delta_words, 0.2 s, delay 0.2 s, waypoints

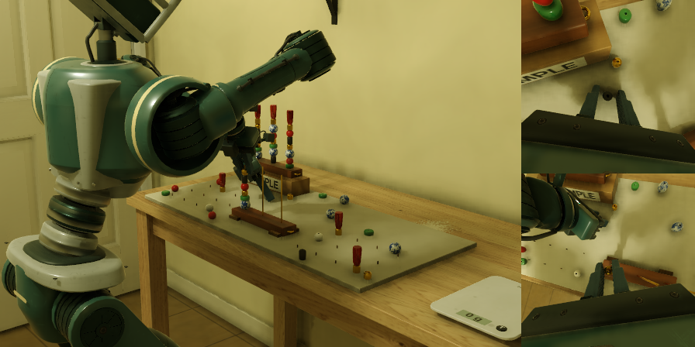R -41 448 1696, 22 86 45, 91 -1 -42, 15. L 18 562 1839, 49 87 8, 15 1 -99, 31. Base. Camera 590, 0 26 96, 100 1 0

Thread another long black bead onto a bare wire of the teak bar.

R right 0 tipaway 0 open 27 L left 1 down 1 ccw 1 close 20 B500500500
